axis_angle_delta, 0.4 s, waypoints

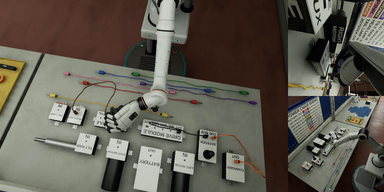R 771 -171 924, -6 -89 -45, 98 -13 13, 0, tips 25 51 154, 27 82 156, 9 64 89, -14 61 79, -31 59 72. Base. Camera 968 47 1790, -37 -6 -93, -18 98 1

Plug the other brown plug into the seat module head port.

position: -0.1 0.1 -0.8; rotation: 0.69 0.66 -0.30 1.7; gripper: 0.0; thumb: 0.2 1.5 -0.8; index: 0.2 -1.5 -0.8; middle: 0.0 0.0 0.0; ring: 0.0 0.0 0.0; little: 0.1 0.0 0.0
base: 0.0 0.0 0.0
